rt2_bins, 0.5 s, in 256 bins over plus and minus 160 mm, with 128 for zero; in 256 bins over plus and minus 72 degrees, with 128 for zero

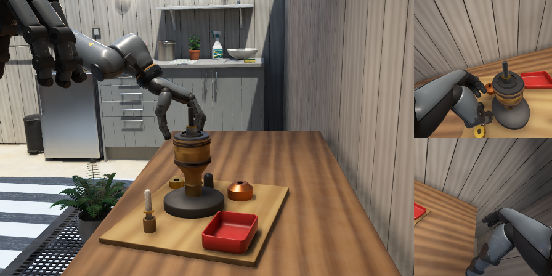R 505 10 352, 0 0 -100, 100 0 0, 96, tips 17 -13 122, 29 106 123, 6 107 125, -18 107 121. L 406 488 160, 20 -27 -94, -81 -59 0, 43, tips 17 -17 123, 26 -76 124, 6 -77 125, -15 -77 121. Base. Camera 914 -341 398, -45 85 -25, 89 46 -2

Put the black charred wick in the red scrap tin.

0 128 128 128 128 128 128 0 128 128 128 128 128 128 128 128 128 128 128 128 164 96 205 100 109 99 140 128 128 128 128 128 128 128 128 128 128 128 128 128 128 128
